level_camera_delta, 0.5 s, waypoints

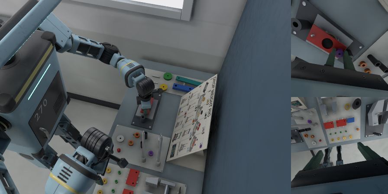R -143 870 307, 0 100 0, -22 0 -98, 110. L 4 1124 718, 0 100 0, 12 0 -99, 24. Base. Camera 1182, 0 81 58, 100 -1 0

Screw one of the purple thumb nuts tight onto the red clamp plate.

R500500500 L500500499500627500489 B500499500
